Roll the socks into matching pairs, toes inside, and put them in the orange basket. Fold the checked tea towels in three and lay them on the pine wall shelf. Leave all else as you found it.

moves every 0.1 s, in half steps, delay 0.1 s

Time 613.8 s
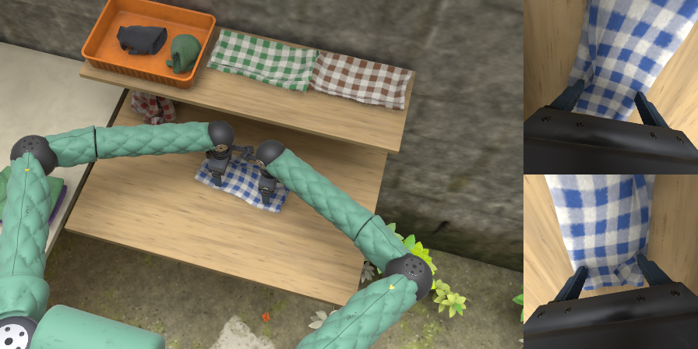C563 R514921457501600502528498596090e595851359 L477922473500600501472501404090e355846442

R499478498506520500494 L496480499505482496494
R503486497505528503500 L494486500503474495500
R505488496506534505497 L488488502503468495496
R508490493506538505500 L484490501503466495500
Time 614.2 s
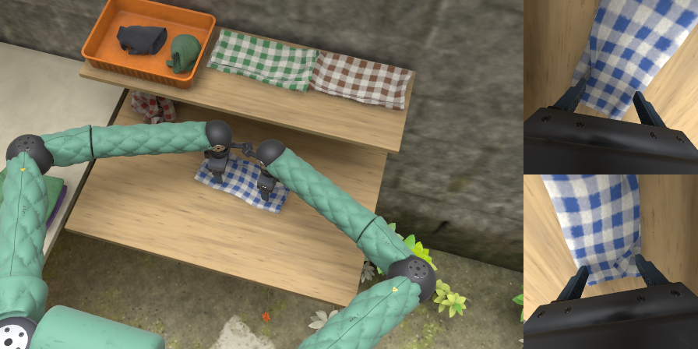C563 R514916457501600506537494593084e596850358 L477917473502600505480506402084e353845441

R510490491506540505496e504506493 L481490500502466493497e486506496
R512492492503538503500 L479492500502466493500e484504496
R512492492503538503497 L478492503503466495496
R512494490506536505500 L477494501503468495500
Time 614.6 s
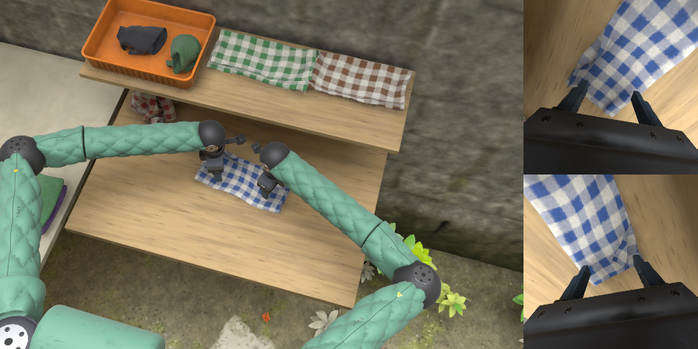C563 R517914456500600510564492576077e599851354 L473915474505600508509508401077e347845440

R512492492506538505496 L478492503502466493496
R510494493506538505500 L480494502500466494500
R508496491503538503497 L484494501501468496500
R508498491504536505500 L485494500501468496500
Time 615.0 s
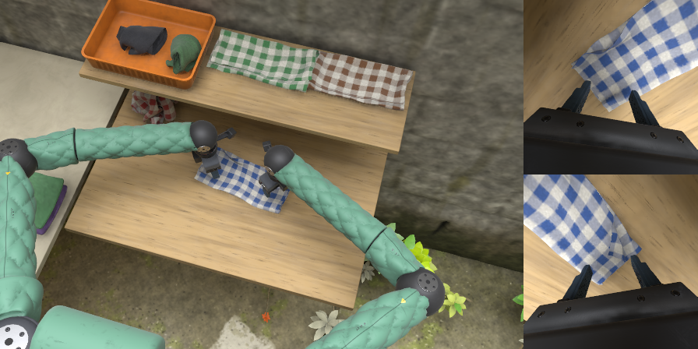C563 R519914454500599513583493556070e601853351 L469915474507599511533508406069e342846439

R506496492504532505497e501508496 L486494502500470494494
R506496492504532505500 L486494502500470492500
R505494494504532507497 L488494502500470492497
R505496494504532507500 L490496501500470494500
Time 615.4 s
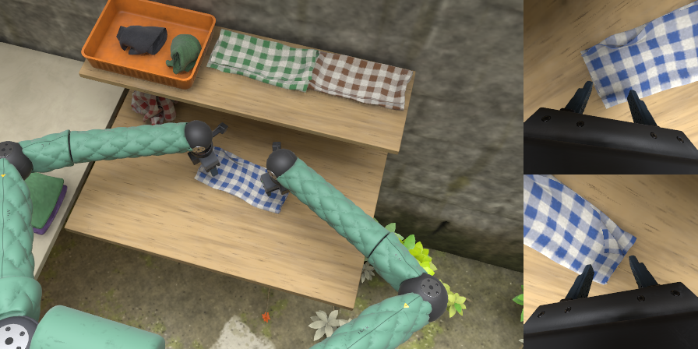C563 R521914453500599515593494536064e603854348 L466914475508599513551507414063e339848438

R504496493502532508497 L490496501500470494497e499508498
R504498493502532506500 L490496501500470494500e495506497
R504496493504532505497 L490494501500470492497
R504496493504532505500 L490496501498470492500
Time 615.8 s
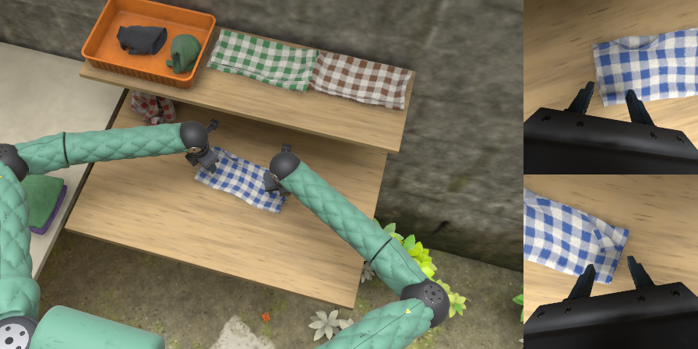C563 R522913452499599517599499513058e604856345 L464914475510598515569504428057e336848437

R504496493504532507497 L490496501498470494497
R505498494502532508500 L492496500500470494500
R503498495502532508500e498510499 L494496500500472494500
R501496496504526505500 L494496502500476494500
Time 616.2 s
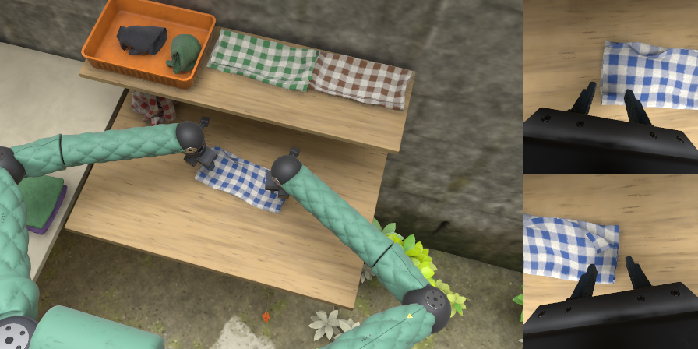C563 R523913451499598520599504487052e605858342 L462913476512598516585499447051e333850435

R500496494503518503500 L496496499499482496500
L498498499499490498500
R499498498500504500500
R498498499
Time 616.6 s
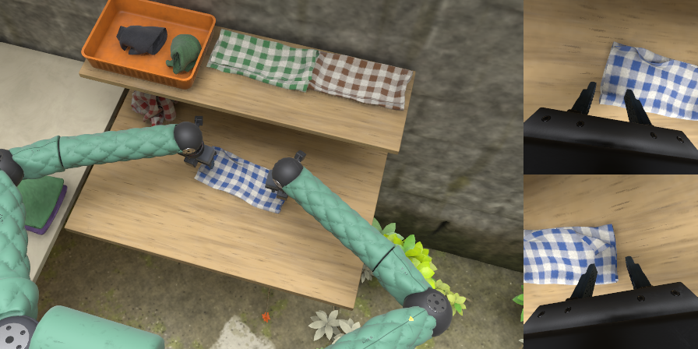C563 R524913450499598522596507473052e606859341 L462913476512598518591496459051e332852435

hold
hold
R501504498498498499500 L500498500500502500500
R503512497495498497500 L504502505498502501500
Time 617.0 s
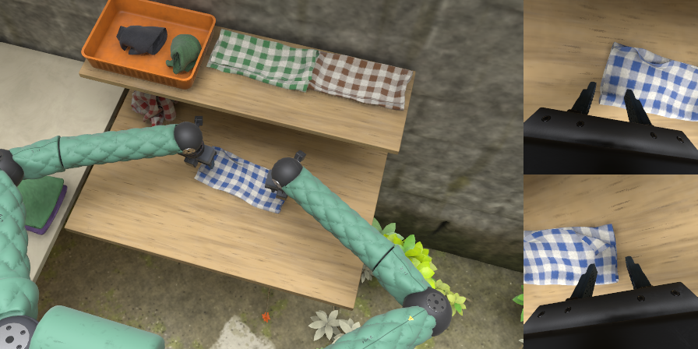C563 R524913450499598522596507472052e605859341 L462913476512598518591496459051e332852435

R503518497494500495500 L507508508496502501500
R504522499493500496500 L509512510494502502500
R504522501493500496500 L509514510494502502500
R506518500493500496500 L509514510494502502500
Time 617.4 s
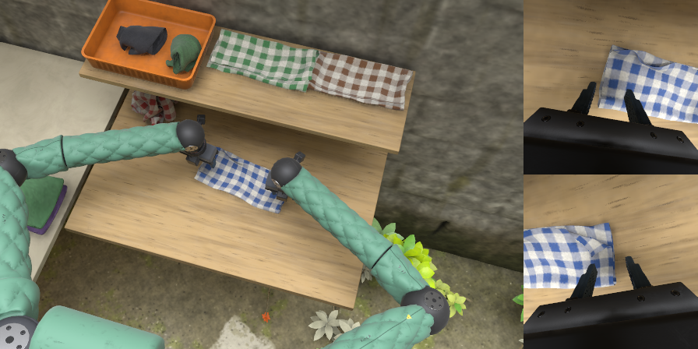C563 R525917450501598517596504473052e604860342 L463915478512598515590496458051e335853435

R507512502494500495500 L507518508494502502500
R506508506497500497500 L506520506494502502500e529512506
R505506511 L506522506496500501500e529510506
R505504515 L506520505496500501500
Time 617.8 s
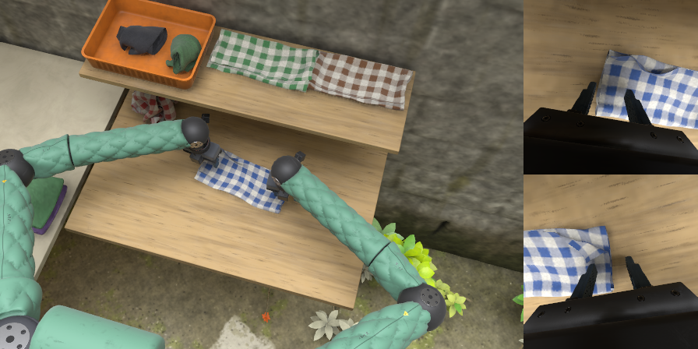C563 R526921451504599514596500473052e603861344 L465919480511599511590495457051e339854436

R507500523 L502512501
R509498529502502499500 L500504500
R513496536
R515496542504504499500e482498529
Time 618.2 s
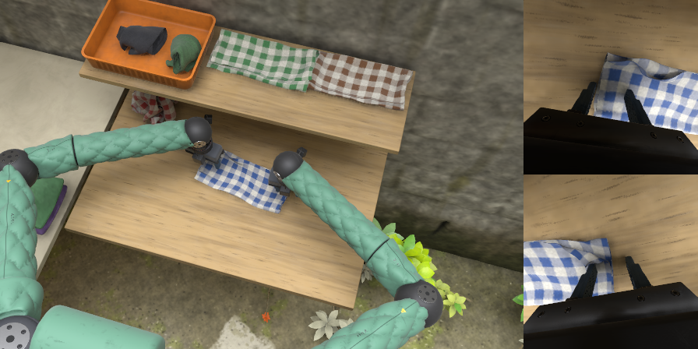C563 R528922456504599513596500472052e601861347 L466923481510599508590495457051e341855437

R513494542
R512494538504502499500
R509494529504502501500
R505490517504504501500
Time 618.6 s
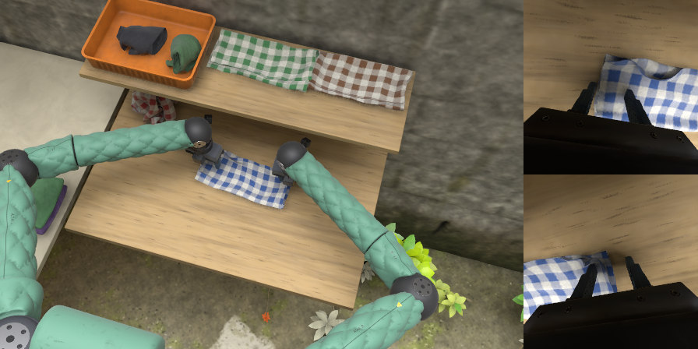C563 R531922465505599515596500470052e599860351 L466923481510599508590495457051e341855437

R502476508504504501500
R498462501505504503500
R495460497506504505500
R493470496504504505500
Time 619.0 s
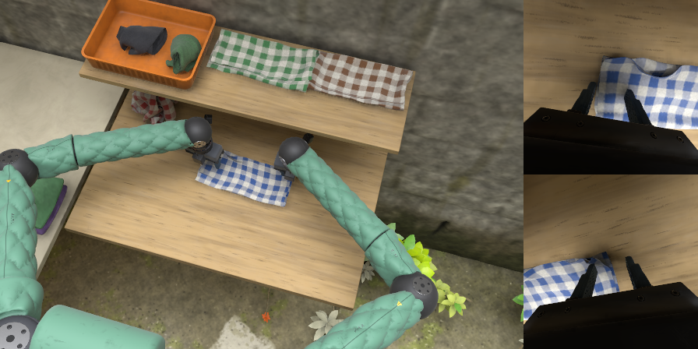C563 R532918467504598518595502468052e599859351 L466923481510599508590495457051e341855437

R488486487497504505500
R482496476494504506500
R476500463492502507500
R473500454492502507500e501506496
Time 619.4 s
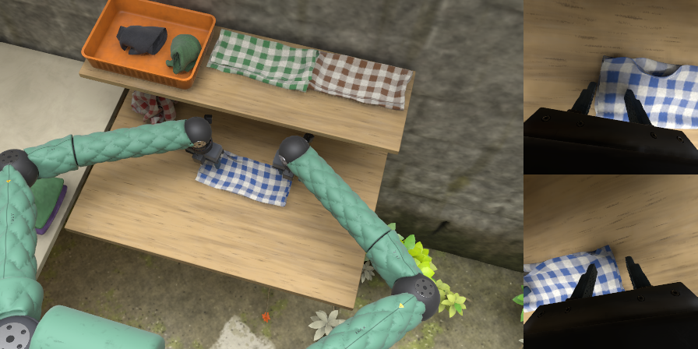C563 R529915465500599517593506465052e600859350 L466923481510599508590495457051e341855436

R474502456494502506500
R479502467495502504500
R488502481
hold
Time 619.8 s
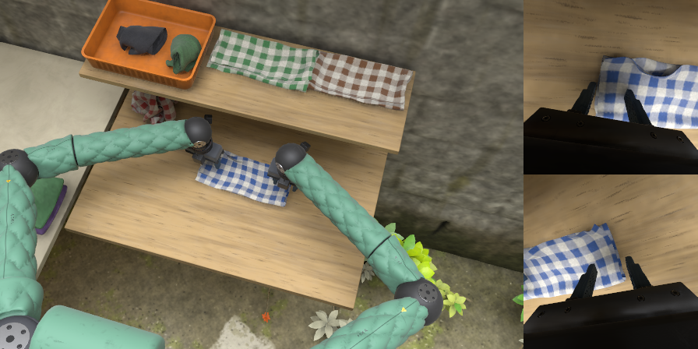C563 R525916457497599512593508463052e601860347 L466923481510599509590495457051e341855436

hold
hold
R499506504500496500500
R500514513500494500500
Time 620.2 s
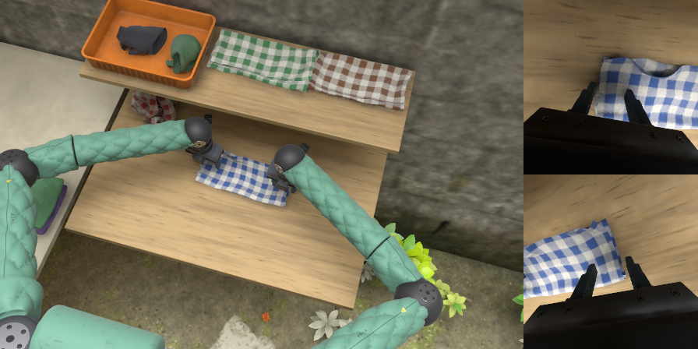C563 R524916456496599512593508463052e601860347 L466923481510599508590495457051e341855436

R500516515500492500500
R499514511500492500500
R500514506502494499500
R499514502502494499500
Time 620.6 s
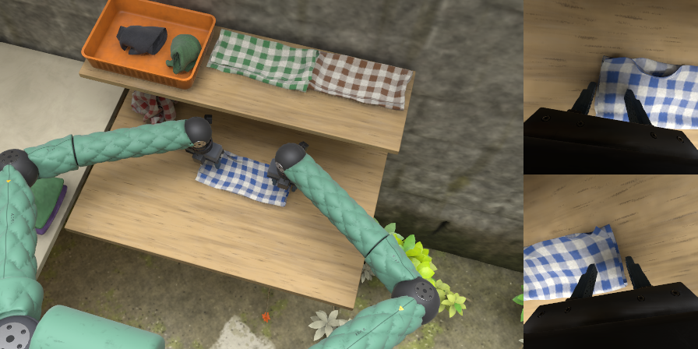C563 R525919459496599511594508468052e600861349 L466923481510599508590495457051e341855436

R499512502499494498500
R498510501499496498500
hold
hold
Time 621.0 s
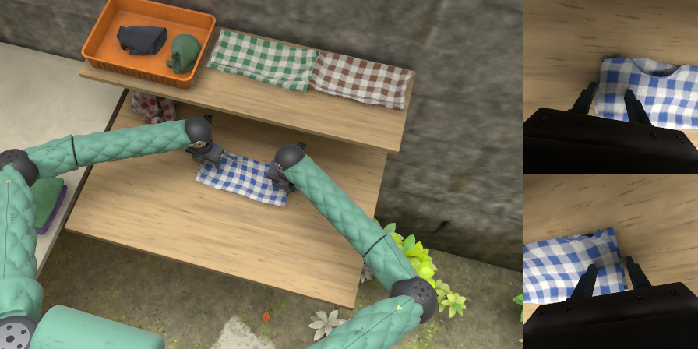C563 R525922460496599511596507472052e599863349 L466923481510599509590495457051e341855436

R500496500
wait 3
R499498498 L498498499
R498500499 L499500498
R498502499 L499504498
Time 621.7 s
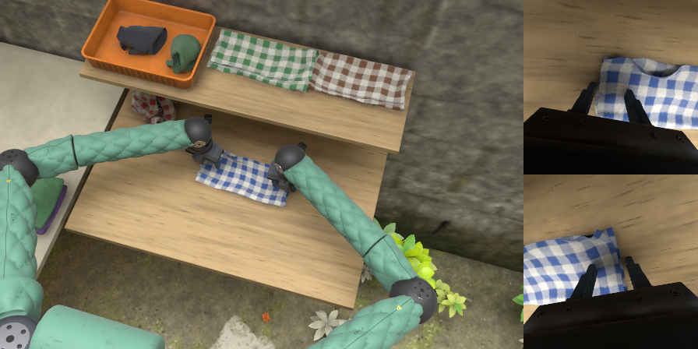C563 R525923460496599512596507472052e599863349 L466923481510599508590495457051e341855436

R498504499 L499504498
R499504498 L499502498
R500506500 L500504500500500500497
hold
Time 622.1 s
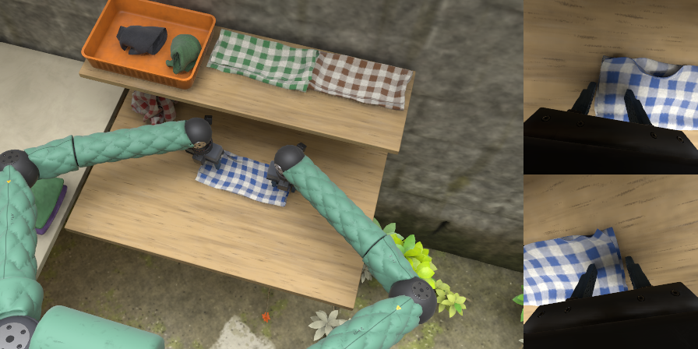C563 R525924460496599512596507472051e599863349 L466924481510599509590495457051e341856436

R499504498
R498504499501498502491 L503504497499500498493
R494504500 L505504496
R492504502501500502484 L509502495499500498492
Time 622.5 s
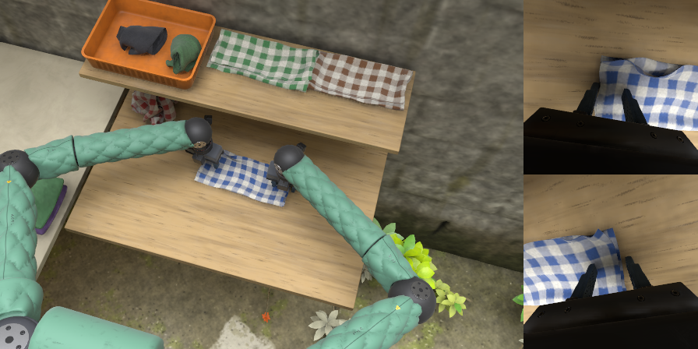C563 R525924460497599511596506472052e598863350 L466924481509599509590495457042e341856436

R489502504 L510502493
R486502502502500501476 L508502493500500500494
R484502503 L508502493
R486500502501498502490 L507502496500500500492
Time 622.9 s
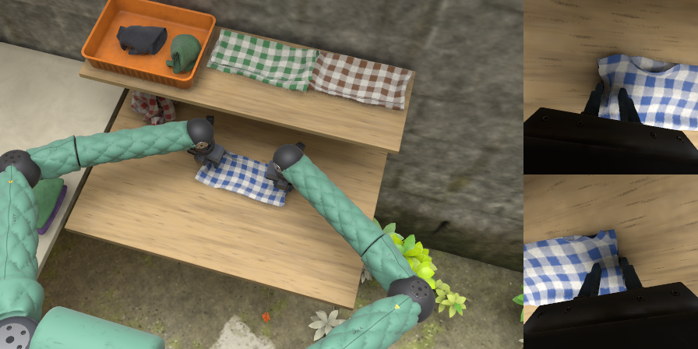C563 R524924460497599511596506472036e598863350 L467924481510599508590495457028e342856437

R488500502 L506502494
R490502501501500502495 L506502494500500500493
R489502499 L508502493
R491502499502500499494 L507502496500502500494
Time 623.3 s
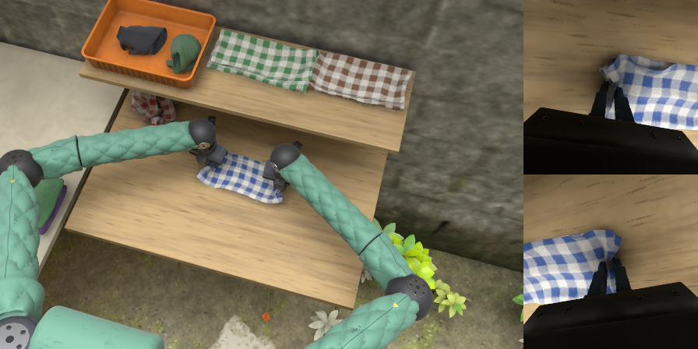C563 R521924461496599511596507472014e597864351 L469924480510599508590495457014e344856437

R490502501 L507502496
R490502501500500500495 L508502493500500500494
R490502501500500500495 L508502493500500500494
R492502500 L506502494500500500494
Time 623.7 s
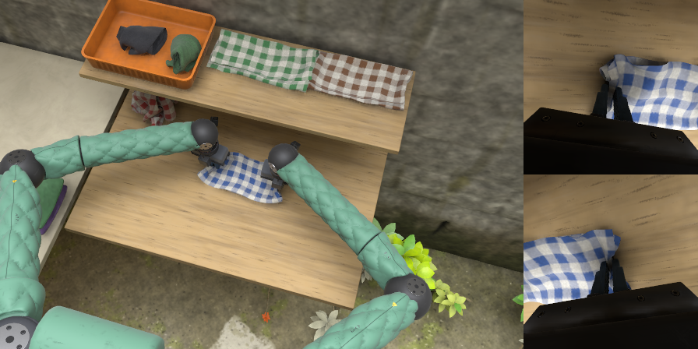C563 R520924461496599512596508472008e596864352 L471924480510599508590495457011e345856437

hold
hold
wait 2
R497502497 L499502496501496498500
R497500497501500498500 L497498497501490498500
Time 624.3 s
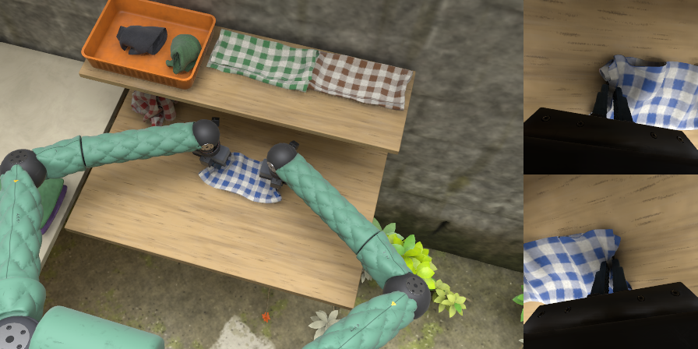C563 R519924462496599512596508472008e596864353 L471924479510599508590495457011e346857437

R498494492503500497500 L496492493501484498500
R496486487503500497500 L494486487503482497500
R496476480504502499500 L494478479503484497500
R496468474506502498500 L493468471503488497500
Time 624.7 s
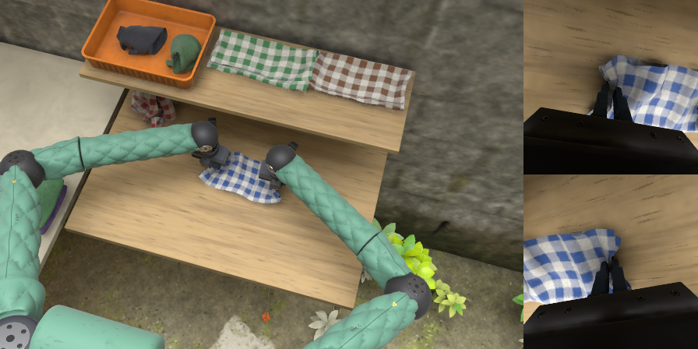C563 R519923461497599514596507472007e596864352 L471923478511599510594493466010e344857437

R499460463 L493460458504494499500
R500452452504500499500 L494452447
R505444442 L498444438502500499500e492482502
R508442437502498499500 L499440435502500499500
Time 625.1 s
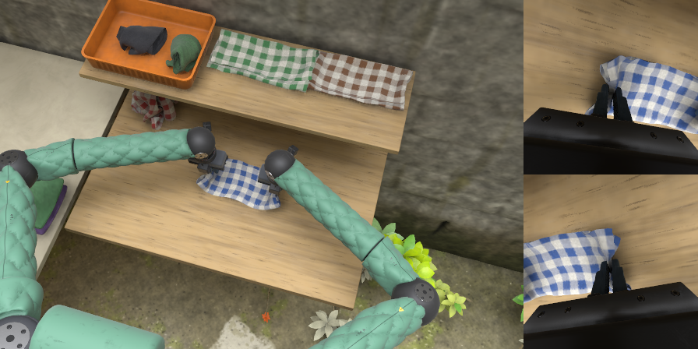C563 R518917455498599516596507472007e601862347 L470917472511598513595493471010e340855436

R508440437 L499442435
R510440436498500499500 L501442435498500501500
R510440436496500501500e523472472 L505438434496500501500
R514438435494500502500e524468470 L508438431494500502500
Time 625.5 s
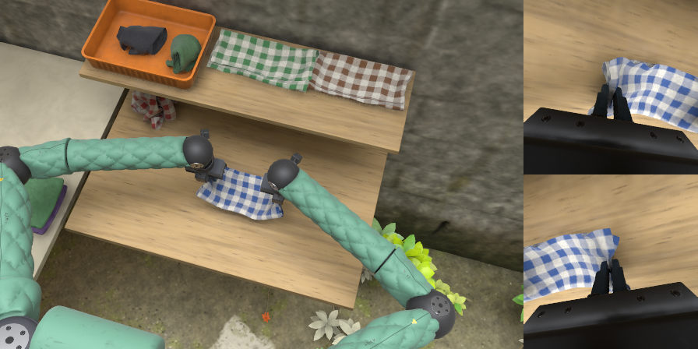C563 R521903440498598518596507473007e607856338 L470903457512598514595493471010e338851437

R517434432494500502500 L512436429494500502500
R518432436494500502500 L516432435494500502500e529476512
R523428445494500502500 L520428444494502502500e536470514
R529424458494500502500 L523426453494502502500
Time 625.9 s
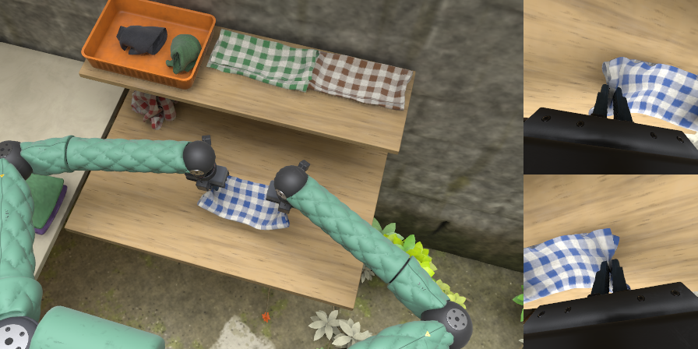C563 R524890427497599515596507472007e614849329 L473890443511599511596493472010e341846439

R532422469494500500500 L529422466494500502500
R537416478494500500500 L536418474494500502500
R543410483494500502500 L542412479
R547404482494500502500 L544404478496500501500e563454514
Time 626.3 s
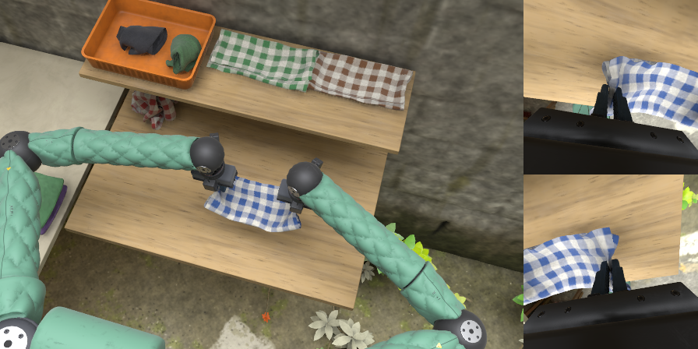C563 R532874420496599511596507472007e618842323 L479874435510599507596493471010e350839442

R547404482494500500500 L545402476494500502500e569450512
R543404483494500500500e508462491 L544404480e567454509
R543404489e505464494 L545406488e566456509
R546400499e503464497 L545402497498500501500e557426503
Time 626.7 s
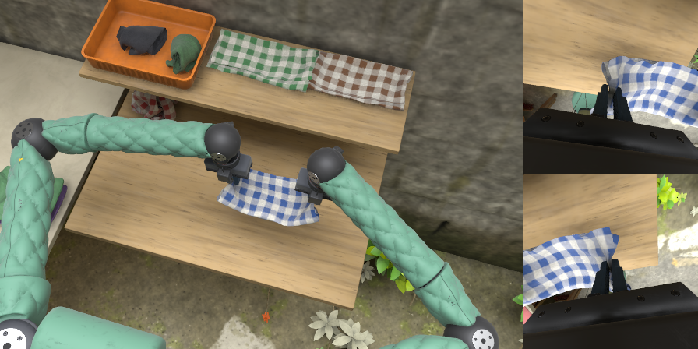C563 R542855417495600507596507472007e620833318 L490855431509600504596493472010e363828444

R548402506 L545402505e552402499
R551400516 L550398512e555412496
R549406523 L550406518
R549412529e494444514 L549414525e556438491
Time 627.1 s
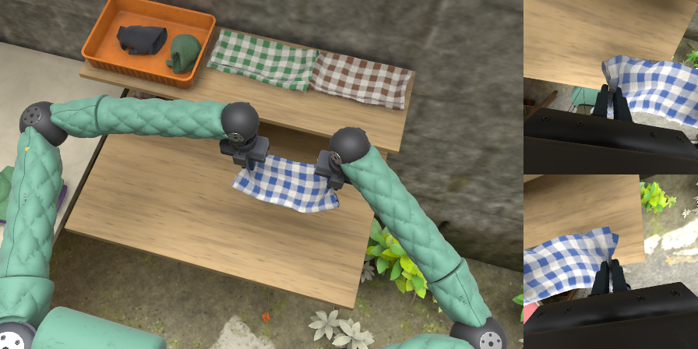C563 R553835418495600507596507472007e621825317 L500835432508600503596493472010e374810444

R547430532e495428506 L547432530e550428487
R548436533e494426502 L545438532e550440487
R547452538e492446509 L547452536
R549460546e487468527 L548462546
